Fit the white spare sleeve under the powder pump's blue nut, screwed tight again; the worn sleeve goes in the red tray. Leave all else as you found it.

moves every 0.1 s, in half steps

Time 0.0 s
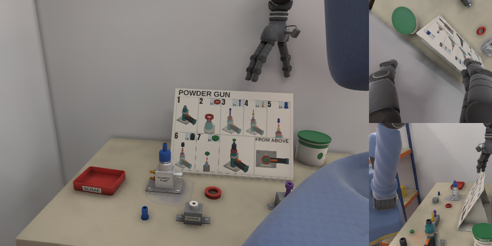C520 R579538481500600499415500448152t500408677i515590678m485590678e646450391

R499496496t500501500i500499500m500499500
R501488494500506500500t500509500i500491500m500491500
R502476490500514500500t500512500i500488500m500488500
R505468487502522500500t500511499i500489499m500489499
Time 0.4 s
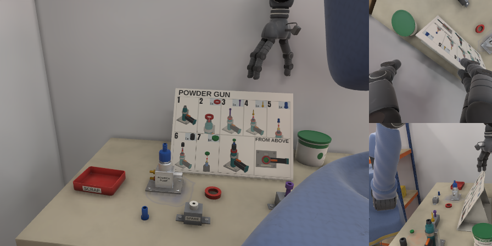C520 R580535480500600499411499454139t500418677i515580679m485580679e646449390

R507468483502528500500t500508499i500491499m500491499
R510472480500530500500t500506500i500496500m500496500
R510474478500532500500t500498501i500498501m500498501
R511478476500532498500t500509503i500489502m500489502e506492481
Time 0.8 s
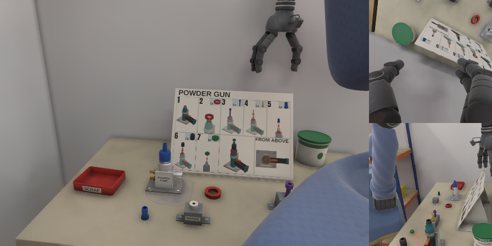C520 R582529476499600500403499476128t500423677i515574679m485574679e649449386

R513482474500532498500t500502500i500499500m500499500e506494479
R508486479500522500500t500509501i500493501m500493501
R504494489500510500500t500496498i500504499m500504499
Rt500497499i500504499m500504499
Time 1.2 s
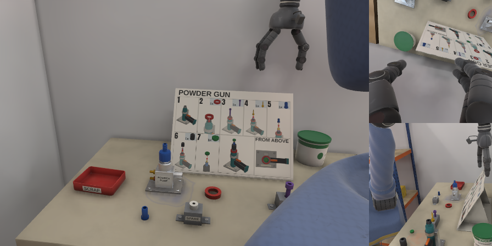C520 R584528473500600500401500489119t500428678i515569679m485569679e650448383

hold
hold
hold
R499496496
R499494494
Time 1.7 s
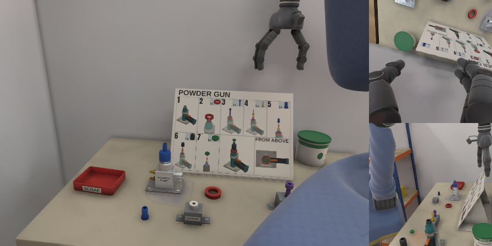C520 R584528473500600500401500489124t500426677i515573678m485573678e650448383

R500494492
R499494494
hold
hold
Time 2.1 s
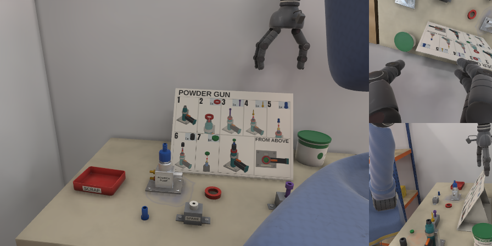C520 R584527473500600500401500489124t500426677i515573678m485573678e650447382

hold
B498501505
B492504515
B485508529
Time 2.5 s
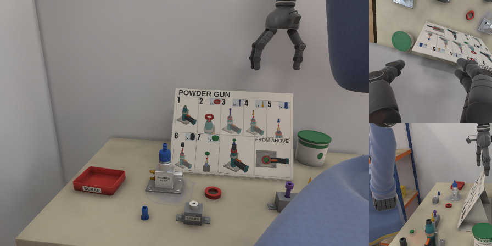C520 R576527471500600500401500485125t500426677i515573678m485573678e646447383

B478511542
B473513554
B468515563
B464517570
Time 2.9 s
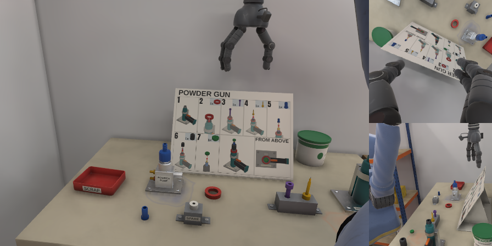C520 R548527459500600500405500470125t500426677i515573678m485573678e633447383

B462518574
B461518576
B462518574
B464517570
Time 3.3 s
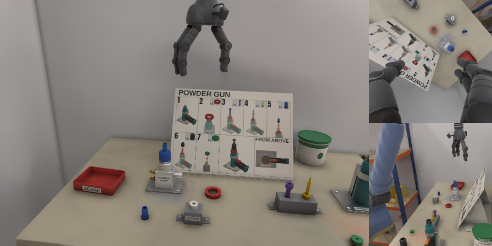C520 R512527435500600500414500449125t500426677i515573678m485573678e611447380

B469515561
B474513552
B480510539
B486507526
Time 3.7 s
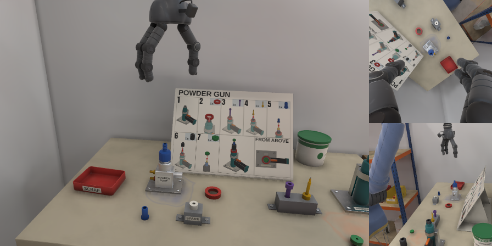C520 R492527416500600500422501438125t500426677i515573678m485573678e597447375

B493503513
hold
hold
hold
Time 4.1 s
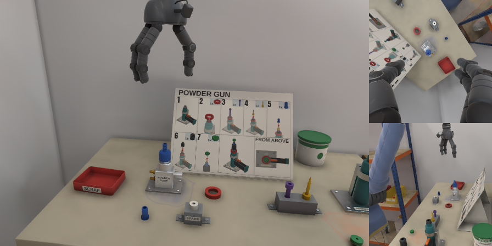C520 R490527415500600500423500437125t500426677i515573678m485573678e595447374

hold
hold
hold
hold
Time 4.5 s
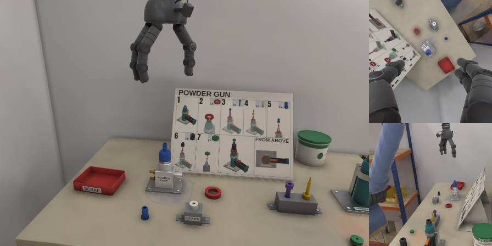C520 R491527414500600500423500437125t500426677i515573678m485573678e595447374

R500512500500514500500t500504500i500498500m500498500e501504506
R502526502500530500500t500512500i500489500m500489500e504506509
R502532502500536500500t500512500i500488500m500488500e506514520
R501532504500536502500t500501500i500499500m500499500e508522532
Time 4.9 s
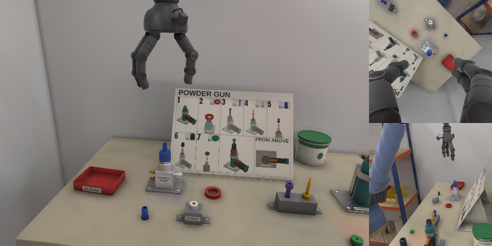C520 R490533415500600500411500454104t500436677i515563678m485563678e596448375

R501534504500536502500t500508501i500494501m500494501e508526534
R501534504500534500500t500499500i500497500m500497500e504516523
R502532502500534500500t500500499e502508511
R500532502502536500500t500500499e503512517
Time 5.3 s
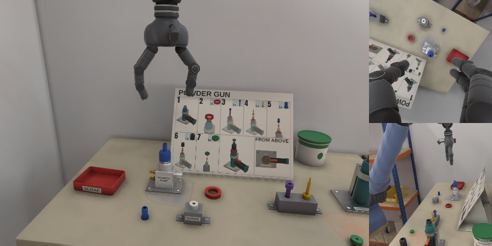C520 R490542417500600500402501483102t500436677i515560678m485560678e597452380

R502532502502536502500t500510500i500492500m500492500e507522528
R503534505500534502500t500502500i500499500m500499500e505528536
R503534505500534502500t500506500i500495500m500495500
R499532504500536500500t500496500i500503500m500503500
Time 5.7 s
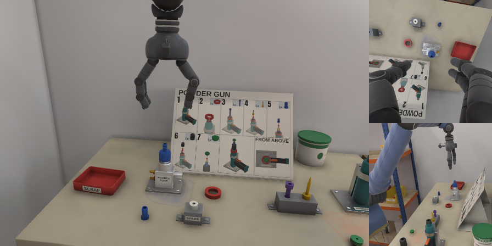C520 R491549418500600500400500506092t500442677i515556678m485556678e598456385

R499530504500536500500i500503500m500503500
R500532502500534500500
R502534502500534500500
R501532504500536502500
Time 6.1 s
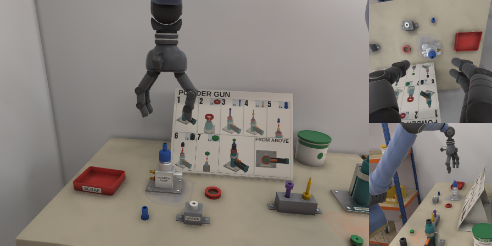C520 R490557420501600500405501532098t500439677i515559678m485559678e598460391

R501532504500536502500
R501532504500534500500e499512514
R502530502500532500500e496498501
R500524500502528500500e499504504
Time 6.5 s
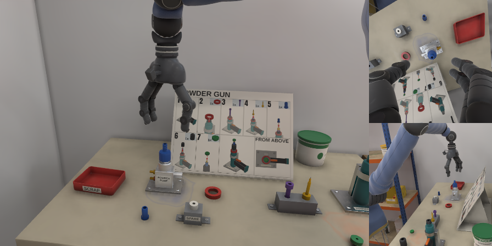C520 R491564421501600500416501555098t500438677i515560678m485560678e598463394

R502512500502516500500e502510511
R502504500e502508509
Re501504506
hold
hold
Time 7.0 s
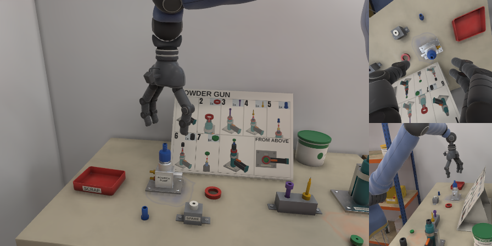C520 R491565421500600500419500558099t500438677i515560678m485560678e598463394

R501496496
R501498496t500505500i500497500m500497500
R499510496t500513500i500489500m500489500
R498526498500502502500i500489500m500489500
R496534497i500489500m500489500
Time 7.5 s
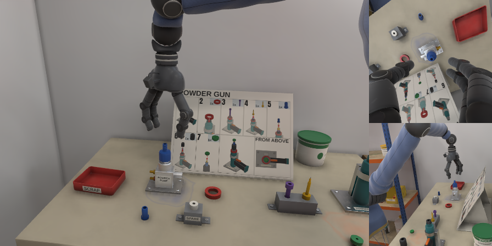C520 R490571421500600500419500559076t500450677i515549678m485549678e598466397

R496534497t500508500i500488500m500488500
R497532495t500511500i500488500m500488500
R497532495500502500500t500511500i500488500m500488500
R499534496t500504499i500497499m500497499
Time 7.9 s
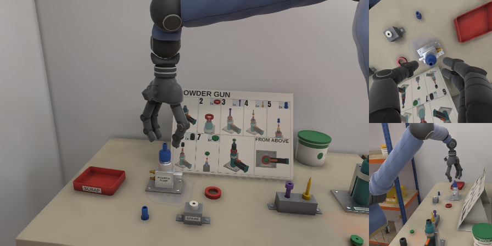C520 R489577421500600500420500560053t500461677i515537678m485537678e597469400

R498534498t500513497i500489498m500489498
R500532498t500504499i500497499m500497499
R500532498t500513497i500490498m500490498
R500532498t500497501i500502501m500502501
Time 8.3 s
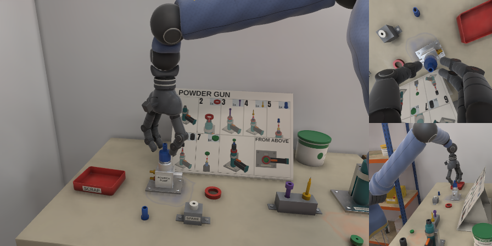C520 R489585421500600500420500560036t500471675i515530677m485530677e596472403

R501528496
R501514496t500494502
hold
hold
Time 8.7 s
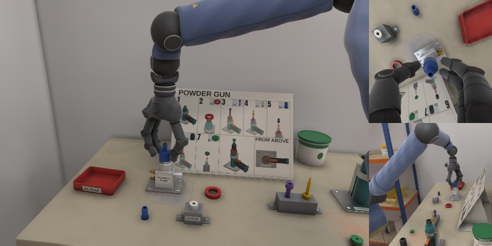C520 R489588421500600500420500560046t500465677i515533678m485533678e596474405

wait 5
R500498498
hold
hold
hold
Rt500505500i500495500m500495500
R500496498
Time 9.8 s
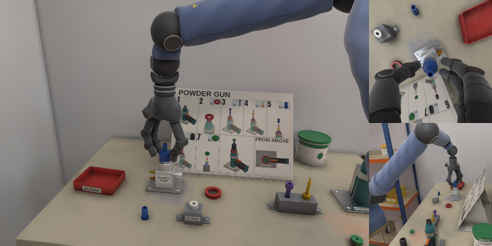C520 R489589421500600500420500560044t500466677i515533678m485533678e596474405

Rt500505500i500495500m500495500
Rt500505500i500495500m500495500
Rt500505500i500495500m500495500
Rt500500499i500495500m500495500
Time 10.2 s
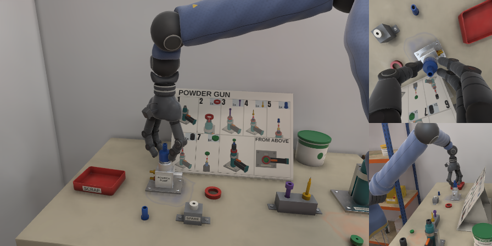C520 R489588421500600500420500560033t500471677i515526678m485526678e596474405

Rt500499500i500495500m500495500
Ri500495500m500495500
Ri500495500m500499500
Ri500495500
Rt500506499i500497499m500495499
Rt500516495i500490496m500487496
Rt500522492i500485494m500482494
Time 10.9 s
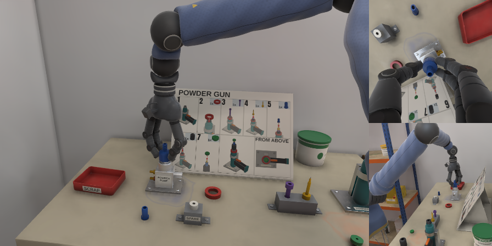C520 R489588421500600500420500560027t500471677i515520678m485522678e596474405

hold
R502496498500480500500i500485495m500483494
R502494498500440500500t500522492i500484494m500482493
R502494498502412500500t500525490i500481493m500479492
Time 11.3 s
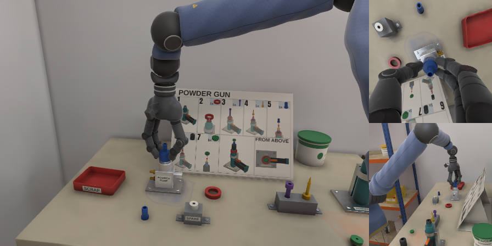C520 R489589421500600500406500535025t500472676i515519678m485521678e595472403

R500494498502402500500t500528488i500479491m500477490
R500492498500402498500
R500492498500402498500m500477491e487474475
R500492500502402500500t500528488e489474475
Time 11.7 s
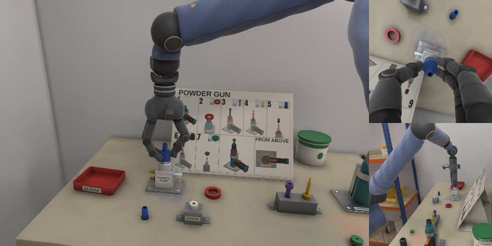C520 R489589421500600499404500473024t500472676i515518677m485520678e594468399

R500490500502402500500
R500490500502402500500
R500490500502400500500
R498490500502400500500
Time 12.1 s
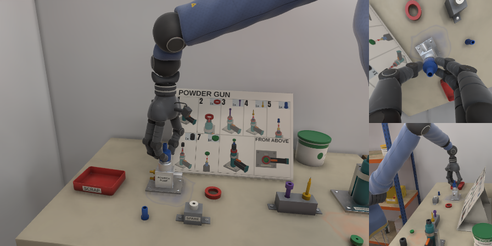C520 R489588421500600500446500416024t500473676i515518678m485521678e593463395

R498488500502398498500
R498488500502398498500
R496488499502398500500
R496488499502396500500e482472468
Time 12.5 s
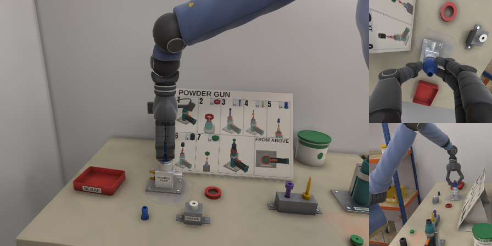C520 R490588421500600499518499402024t500473676i515518678m485521678e589458389

R496488497502396500500e478472465
R496488497502398500500e479474469
R496488497502400500500e486482477
R496488497502400500500e492492488
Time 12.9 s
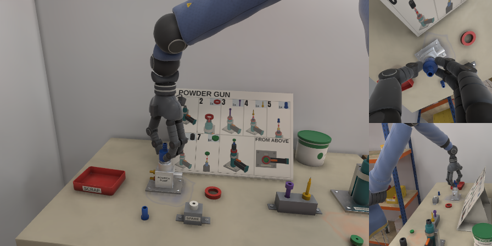C520 R490588421501600500580499440024t500473676i515519678m485521678e585452382

R497488495502402502500e498498498
R497488495500402502500e502500502
R497488495500402500500e501502504
R497488495502400500500e501504504
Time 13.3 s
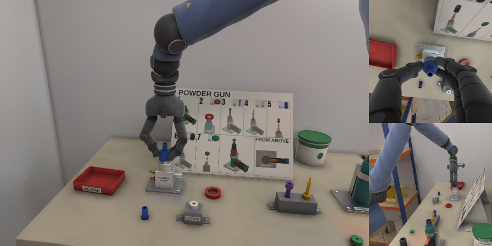C520 R489588422501600500599499517024t500473676i515519678m485521678e585451381

R497488493502400502500e503502505
R499488494500400502500e503502505
R499488494500402500500e501504504
R499488494500400500500e501504504
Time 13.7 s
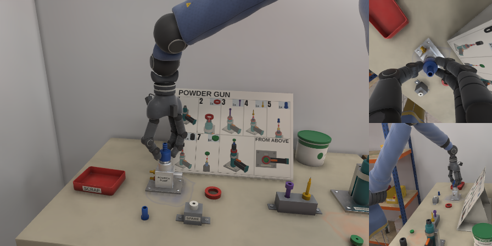C520 R489588422501600500569500572024t500473676i515519678m485521678e585451381

R499488494500412500500e503504505
R501488494500450502500
R501488496500484502500
hold
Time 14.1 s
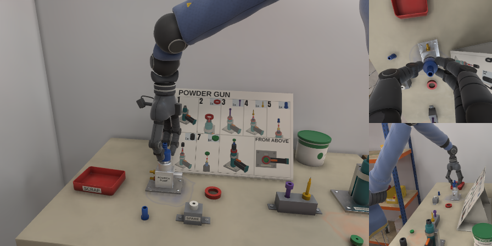C520 R489588422500600500535500594024t500473676i515519678m485521678e585452381

hold
Rt500518493i500486494m500484494
Rt500504499i500497499m500496499
Rt500499500i500501500m500501500
Rt500498500i500502500m500502500
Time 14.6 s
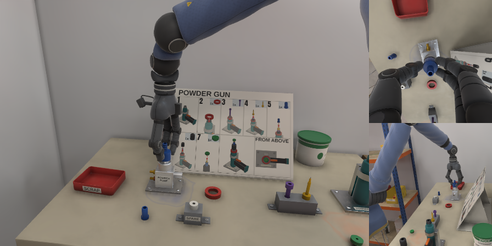C520 R489587421500600500535500594028t500471677i515521678m485523679e586451381

Rt500497500i500503500m500503500
R501496496t500495499i500506499m500506499
Rt500494500i500511499m500510499
Rt500497500i500511499m500507499
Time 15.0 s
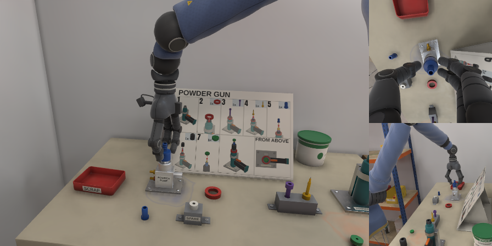C520 R489587421500600500535500594041t500466676i515529678m485531678e586451381

Rt500500501i500506500
Rt500501500i500501500
R501496496500512500500
R501496496500550500500
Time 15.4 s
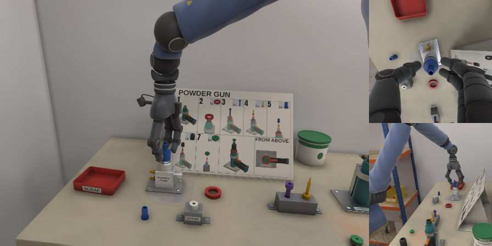C520 R489587421500600500543500590043t500466676i515532677m485533678e586452381

R500498498500584500500
R500498498500598500500m500499500
R502498498500602500500
R501498496500602500500
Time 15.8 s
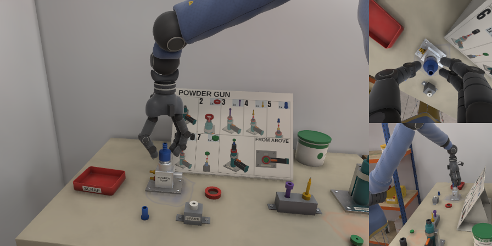C520 R489587421500600500592500539043t500467676i515532677m485532678e589456387

R501498496500602500500
R500498498500600502500
R500496498500598502500
R500498498500596500500
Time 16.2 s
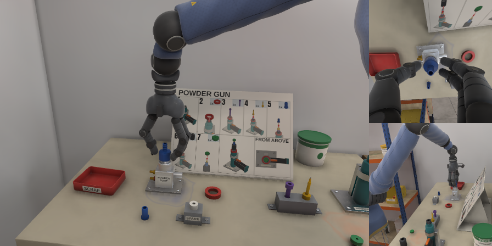C520 R489587421500600500591500458043t500466676i515532677m485532678e593463395

R501498496500596500500
R501498496500596500500
R501496496500598500500
R500498498500598500500
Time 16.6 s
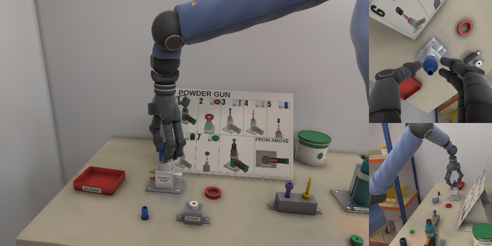C520 R489588421500600500540500408043t500466676i515532677m485532678e594468400

R500498498500596500500
R500498498500598500500
R501498496500596502500
R501498496500596502500
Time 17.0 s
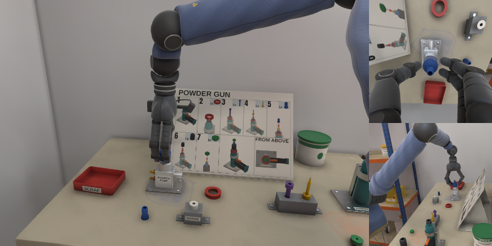C520 R489588421500600500478500402043t500466676i515532677m485532678e596472403

R501496496498596500500
R500498498498598500500
R500498498500598500500
R503498496500598500500
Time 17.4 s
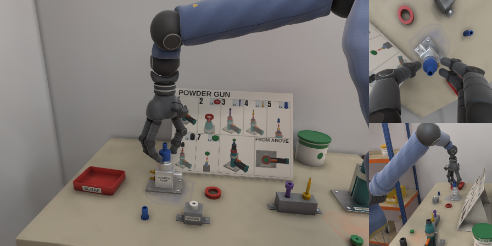C520 R489588421500600500419500442043t500466676i515532677m485532678e596477407

R501498496500596500500
R501498496500596500500
R500498498500596502500
R500498498500598502500
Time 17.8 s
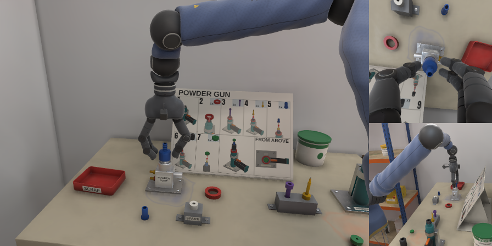C520 R489588421500600500401500510043t500466676i515532677m485532678e597481410

R502498498500598500500
R501498496500592500500
R501498496500560500500
R501498496500522500500
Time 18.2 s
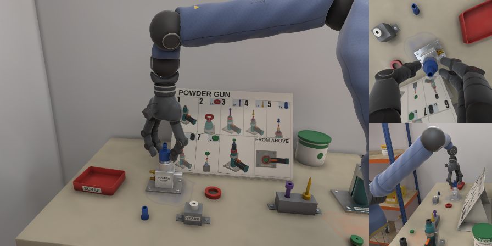C520 R489589421500600500420500560043t500466676i515532677m485532678e597483412

hold
R501496496500500500500
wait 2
Rt500504500i500496500m500496500
Re502498500
Rt500504500m500496500
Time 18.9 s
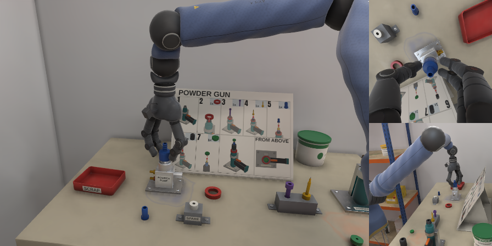C520 R489589421500600500420500560038t500469676i515530677m485529678e597483412

Rt500504500i500496500m500496500
Rt500504500m500496500
Rt500499500i500496500m500496500
Rt500499500i500496500m500496500
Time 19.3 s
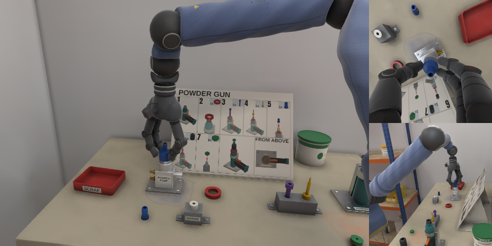C520 R489588421500600500420500560031t500472677i515526677m485525678e597483412

Ri500496501m500496501
Ri500496501m500496501
Ri500496500m500501500
Ri500495500
Rt500503499i500497499m500495498
Rt500514495i500490496m500487496
R503496496t500521492i500484493m500482494
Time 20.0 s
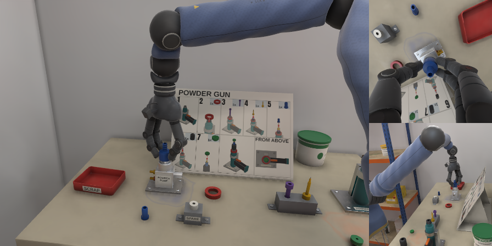C520 R489588421500600500420500560026t500472676i515520678m485522678e597483412

R503496496500482500500t500520493i500485494
R503494496500444500500t500520493i500484494m500483494
R501494496500414500500t500523491i500482493m500481493
R501492496502404500500t500519493i500484494m500483494
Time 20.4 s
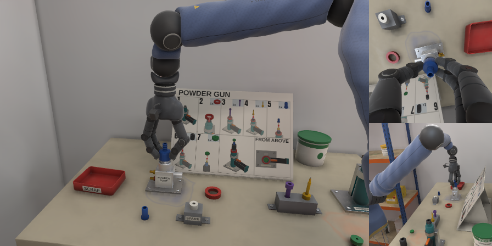C520 R489589421500600500404500528024t500473676i515520678m485521678e597481410

R500492498502402500500t500524491i500481493m500480493
R500492498500404498500t500526489i500479491m500477491
R500492498500402498500
R500490498500404500500m500478491
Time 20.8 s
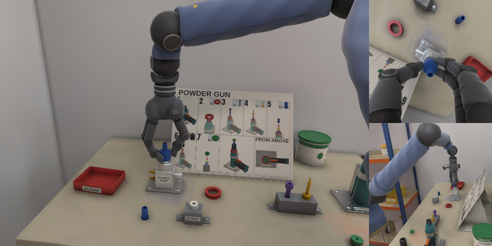C520 R489588421500600500410500457024t500473676i515519677m485520678e596476407

R500490498502404500500
R500490498502402500500
R498488498502404498500
R498488498502402498500
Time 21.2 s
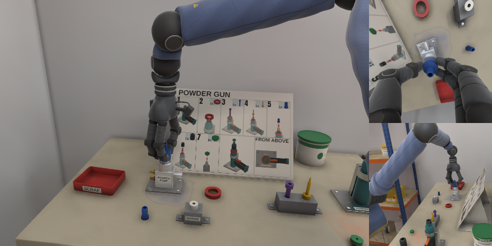C520 R489588421500600500461500408024t500473676i515519678m485520678e595472403

R498488498500404500500
R498488498500404500500
R498488498502402500500
R498488498502402500500
